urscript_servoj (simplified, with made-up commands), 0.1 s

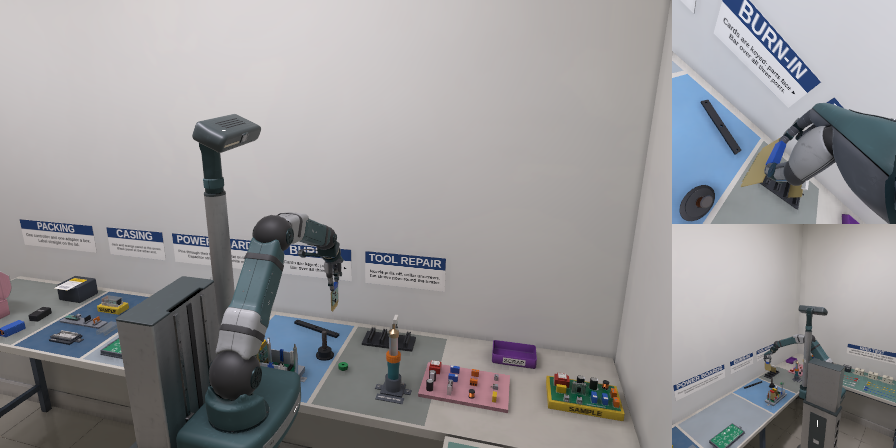R joints -89 34 81 28 -2, 61 672 245, 2 0 -100, -1 100 0, 21, tips 16 21 124, 16 71 125, 7 44 63. Torso joints 589. Base. Camera 619 -873 969, -32 90 -29, 94 33 -3
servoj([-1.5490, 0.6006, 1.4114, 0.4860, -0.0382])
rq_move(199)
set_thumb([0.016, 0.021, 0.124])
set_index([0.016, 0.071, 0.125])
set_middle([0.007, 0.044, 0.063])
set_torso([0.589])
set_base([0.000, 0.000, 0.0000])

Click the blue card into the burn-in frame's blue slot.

servoj([-1.5472, 0.6006, 1.4113, 0.4861, -0.0393])
rq_move(239)
set_thumb([0.019, 0.039, 0.120])
set_index([0.018, 0.053, 0.121])
set_middle([0.007, 0.045, 0.063])
set_base([-0.055, 0.000, -0.0012])
